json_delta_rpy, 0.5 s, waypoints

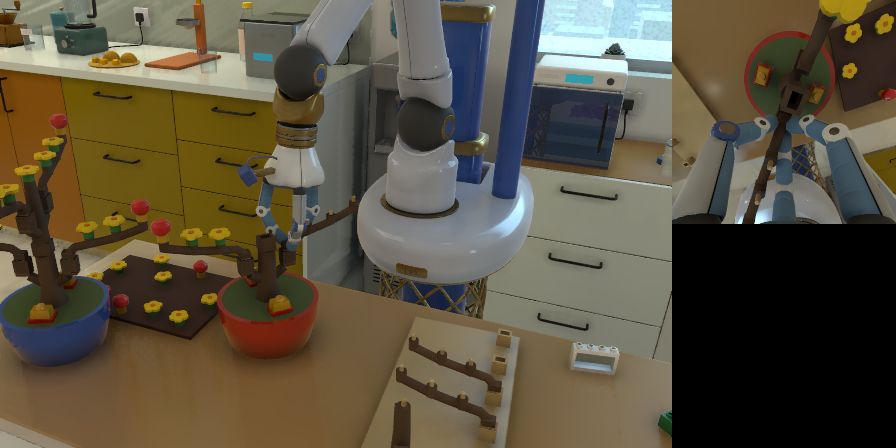R 444 -101 165, 10 -4 -99, -77 -64 -5, 9, tips 0 -16 145, 9 6 144, -9 5 144. Base. Camera 1198 289 585, -84 -35 -42, -39 92 1

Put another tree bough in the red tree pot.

{"arm": {"position": {"x": 0.1, "y": -0.1, "z": -1.4}, "grip": 0.08, "thumb": {"thumb_x": 1.0, "thumb_y": 27.1, "thumb_z": -18.1}, "index": {"index_x": -19.1, "index_y": -23.9, "index_z": -21.1}, "middle": {"middle_x": 10.6, "middle_y": -14.1, "middle_z": -9.6}}, "base": {"forward": 0.1, "left": 0.1, "turn_left": 0.0}}
